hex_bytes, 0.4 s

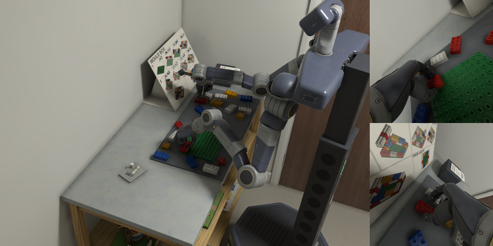R 121 1218 1793, 0 100 0, 31 0 95, 38, tips 15 20 125, 24 74 126, 7 74 125, -10 40 66, -21 39 60. L 40 1235 1415, -1 100 0, 92 1 -39, 26, tips 15 -26 124, 23 -66 125, 6 -66 124, -10 -43 56, -22 -42 51. Base. Camera 1269, 2 62 79, 100 -3 0

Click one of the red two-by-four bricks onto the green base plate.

8068018048008008009978008008008008008008008008008008008008008008008027F776A800800800E277E490886781578082D80A78682C800800800800800800800800800
